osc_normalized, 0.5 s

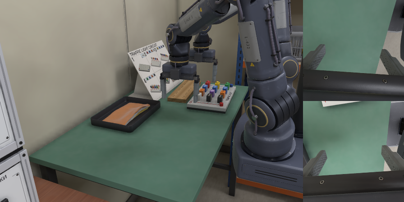R 367 -137 202, 0 1 -100, -100 0 0, 110. L 368 112 201, 0 0 -100, -100 0 0, 110. Base. Camera 35 970 550, 43 -83 -37, -89 -45 -4

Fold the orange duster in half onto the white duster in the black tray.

done
